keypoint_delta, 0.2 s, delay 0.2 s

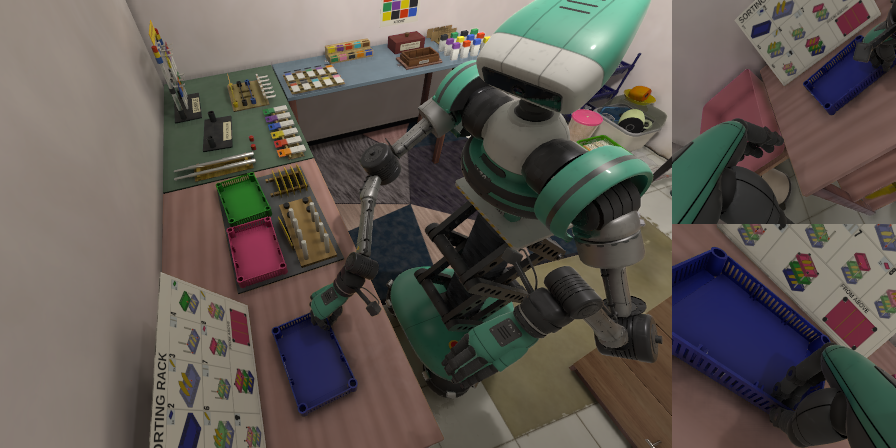R -57 881 403, -1 100 0, -92 -1 -40, 0, tips 15 40 124, 24 52 125, 7 52 125, -10 42 56, -22 42 51. L 242 674 240, 0 100 0, 94 0 35, 96, tips 15 12 123, 21 -106 124, 4 -106 125, -13 -107 122, -28 -104 102. Base. Camera 907, -3 76 65, 100 4 0

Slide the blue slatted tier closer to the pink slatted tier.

R521500565501500498500500502t504531484i496484493m498484491r499502499l500500499 L500500500 B500500500
